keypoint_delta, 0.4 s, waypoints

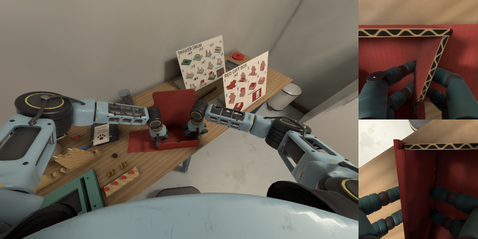R 87 629 326, 0 100 0, -99 0 -12, 30, tips 19 -24 110, 19 23 109, -19 23 109, -19 -22 110. L -110 636 304, -1 100 5, -99 0 -10, 0, tips 18 4 129, 19 -9 128, -19 -7 129, -19 7 129. Base. Head -5 56. Camera 652, 0 83 56, 100 0 0

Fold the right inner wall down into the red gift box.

R502506502494498498523500502t500506497i500491497m500491497r500505496 L499511500500500501500500501t501492497i500512495m500511495r500488495 B500500500
